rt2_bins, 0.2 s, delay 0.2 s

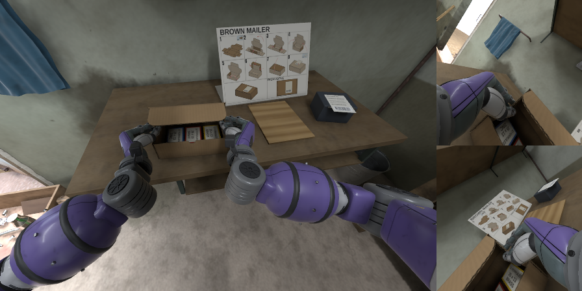R 552 -110 931, 88 41 -22, 42 -91 0, 3, tips 15 38 124, 22 57 126, 4 55 125, -12 61 121. L 567 97 933, 81 -54 -22, -55 -83 0, 4, tips 14 -36 125, 22 -56 127, 5 -55 126, -13 -58 121. Base. Camera 181 -15 1247, 66 -13 -74, -19 -98 0

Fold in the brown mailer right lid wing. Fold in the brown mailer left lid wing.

0 128 128 128 128 128 128 254 128 128 128 128 128 128 128 128 128 128 128 128 128 128 128 128 128 128 221 128 131 128 128 123 128 128 125 128 128 125 128 128 128 128
